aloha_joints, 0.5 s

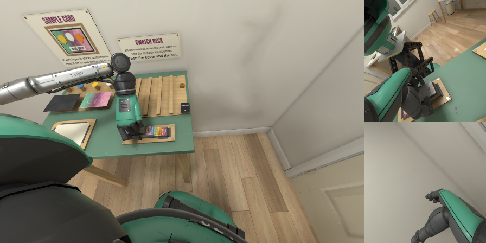R joints 52 40 -12 141 27 -74 118, 502 -129 1256, 63 78 -4, 78 -62 11, 96, tips 15 -12 123, 21 106 124, 4 106 125, -13 107 122, -28 104 102. L joints 43 81 -45 119 -70 102 64, 292 314 842, -1 3 -100, 90 44 1, 19, tips 17 -23 106, 17 -70 107, 6 -44 64, -10 -43 57, -22 -41 52. Torso joints 208. Base. Head 23 47. Camera 144 31 1245, 50 26 -82, 38 -92 -6
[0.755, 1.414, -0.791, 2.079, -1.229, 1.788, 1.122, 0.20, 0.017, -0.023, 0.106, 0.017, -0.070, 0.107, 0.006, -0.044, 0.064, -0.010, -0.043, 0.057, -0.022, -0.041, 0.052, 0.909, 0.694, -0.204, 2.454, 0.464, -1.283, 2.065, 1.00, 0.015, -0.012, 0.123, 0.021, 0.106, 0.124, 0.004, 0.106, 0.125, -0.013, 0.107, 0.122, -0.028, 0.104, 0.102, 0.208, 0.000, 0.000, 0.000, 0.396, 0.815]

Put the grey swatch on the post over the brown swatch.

[0.741, 1.403, -0.804, 2.070, -1.252, 1.771, 1.113, 0.17, 0.017, -0.024, 0.107, 0.018, -0.069, 0.107, 0.006, -0.045, 0.065, -0.010, -0.043, 0.057, -0.021, -0.041, 0.052, 0.908, 0.694, -0.204, 2.454, 0.464, -1.283, 2.065, 1.00, 0.015, -0.012, 0.123, 0.021, 0.106, 0.124, 0.004, 0.106, 0.125, -0.013, 0.107, 0.122, -0.028, 0.104, 0.102, 0.208, 0.000, 0.000, 0.000, 0.396, 0.814]
